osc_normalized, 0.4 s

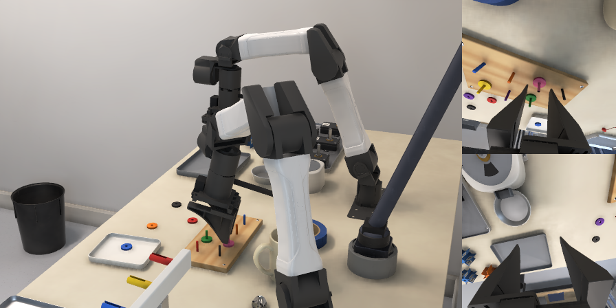R 398 -296 122, 4 2 -100, 2 100 2, 75. L 305 46 40, 23 3 -97, -18 98 -1, 40. Camera -148 1164 712, 34 -86 -37, -93 -37 -1

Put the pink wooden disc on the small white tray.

[0.000, 0.000, 0.000, 0.000, 0.000, 0.000, -1.00, -0.012, 0.001, -0.084, 0.006, 0.006, -0.002, -0.07]
